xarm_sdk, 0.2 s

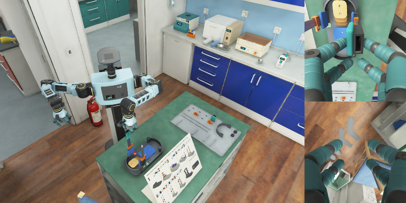R 253 -401 233, 0 0 -100, 26 97 0, 37, tips 19 -27 132, 19 27 131, -19 27 131, -19 -27 131. L 518 41 317, 0 -2 -100, -85 -53 1, 20, tips 18 17 131, 19 -19 131, -19 -11 129, -19 11 129. Base. Camera 1357 -39 1314, -72 20 -67, 27 96 -1
right.set_servo_cartesian([252.8, -401.4, 233.4, 179.9, 0.1, 165.1])
right.set_gripper_position(282)
right.move_thumb(18.6, -26.6, 131.5)
right.move_index(18.6, 26.6, 130.9)
right.move_middle(-18.6, 26.7, 131.2)
right.move_ring(-18.6, -26.8, 131.3)
left.set_servo_cartesian([517.9, 40.8, 316.5, 179.3, -1.1, -58.3])
left.set_gripper_position(150)
left.move_thumb(18.5, 17.4, 131.0)
left.move_index(18.6, -18.5, 131.2)
left.move_middle(-18.6, -11.1, 129.0)
left.move_ring(-18.6, 10.8, 129.1)
base.move(0.0, 0.0, 0.0)

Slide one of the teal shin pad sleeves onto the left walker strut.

right.set_servo_cartesian([252.6, -401.6, 233.4, 179.9, 0.1, 165.1])
right.set_gripper_position(283)
right.move_index(18.6, 26.7, 130.8)
right.move_middle(-18.6, 26.8, 131.2)
right.move_ring(-18.6, -26.8, 131.2)
left.set_servo_cartesian([517.4, 41.0, 314.6, 179.3, -1.1, -58.2])
left.set_gripper_position(40)
left.move_thumb(18.5, 12.8, 129.4)
left.move_index(18.6, -10.4, 129.1)
left.move_middle(-18.6, -11.2, 129.1)
left.move_ring(-18.6, 11.0, 129.1)
